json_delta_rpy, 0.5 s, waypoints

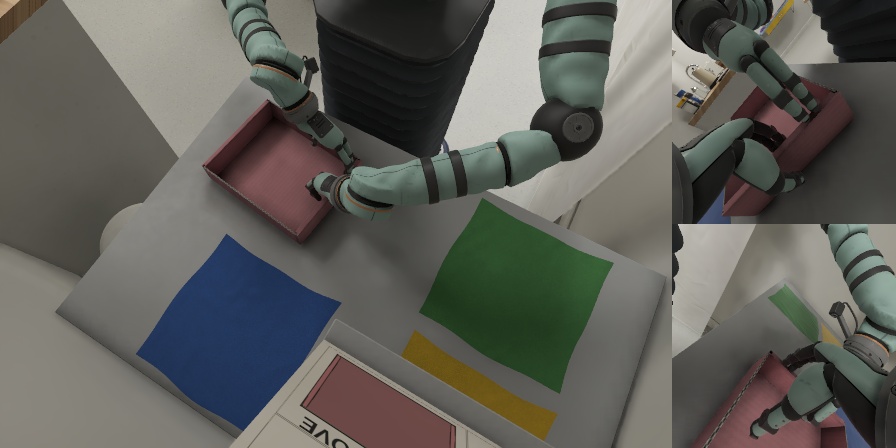R 363 35 868, 0 1 -100, 18 98 1, 78, tips 12 -6 105, 18 84 105, 3 85 106. L 436 76 833, 1 0 -100, 13 99 0, 31, tips 14 -20 104, 20 -64 106, 3 -64 105. Base. Camera 718 282 1598, -30 -21 -93, -51 86 -3

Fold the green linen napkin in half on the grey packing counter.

{"right": {"position": {"x": -3.4, "y": -3.5, "z": 17.1}, "rotation": {"roll": -0.6, "pitch": 0.3, "yaw": -1.4}, "grip": 0.96, "thumb": {"thumb_x": -0.1, "thumb_y": -0.2, "thumb_z": 0.4}, "index": {"index_x": -0.1, "index_y": -0.3, "index_z": -0.1}, "middle": {"middle_x": -0.1, "middle_y": -1.1, "middle_z": -0.4}}, "left": {"position": {"x": 0.6, "y": 11.3, "z": 54.5}, "rotation": {"roll": 0.0, "pitch": 0.0, "yaw": 1.0}, "grip": 0.64, "thumb": {"thumb_x": -0.7, "thumb_y": 11.2, "thumb_z": 0.0}, "index": {"index_x": -2.3, "index_y": -10.8, "index_z": -0.8}, "middle": {"middle_x": 0.0, "middle_y": -11.3, "middle_z": 0.0}}, "base": {"forward": 0.1, "left": 0.1, "turn_left": 0.0}}
